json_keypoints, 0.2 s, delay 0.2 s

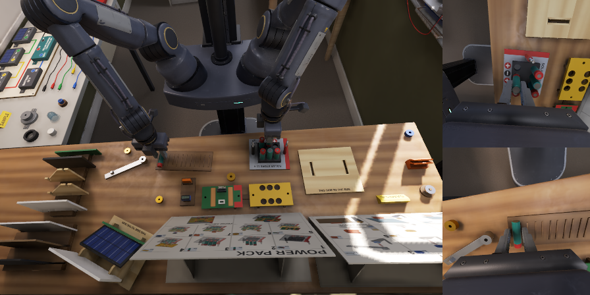R 365 -239 881, 0 0 -100, 7 100 0, 25. L 347 160 935, 0 -1 -100, 100 -4 0, 17. Base. Camera 787 77 1659, -49 -10 -87, 0 99 -11
{"right": {"points": [365.5, -238.6, 1000.9, 363.7, -260.9, 880.8, 367.1, -216.2, 880.9]}, "left": {"points": [347.5, 161.1, 1055.2, 365.6, 159.2, 935.1, 328.8, 160.6, 935.2]}, "base": [0.0, 0.0, 0.000]}

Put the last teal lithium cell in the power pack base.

{"right": {"points": [365.0, -237.7, 991.8, 363.5, -259.9, 871.8, 366.8, -215.3, 871.8]}, "left": {"points": [347.4, 160.8, 1042.5, 357.2, 159.2, 922.5, 337.2, 160.0, 922.5]}}
